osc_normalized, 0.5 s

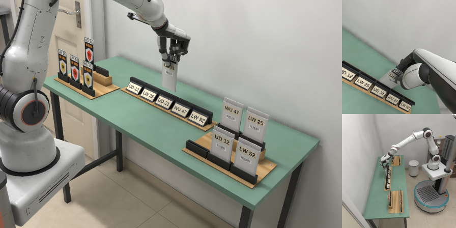R 717 -164 205, 7 -3 -100, 95 -31 7, 0, tips 22 57 176, 34 78 177, 10 78 177, -14 58 83, -29 54 77. Base. Camera -580 -690 770, 81 32 -50, 39 -92 5

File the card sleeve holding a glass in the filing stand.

[-0.003, -0.003, -0.155, -0.006, -0.012, 0.001, 1.00, 0.000, 0.000, 0.000, 0.000, 0.000, 0.000, 0.000, 0.000, 0.000, 0.000, 0.000, 0.000, 0.000, 0.000, 0.000, 0.000, 0.000, 0.000]
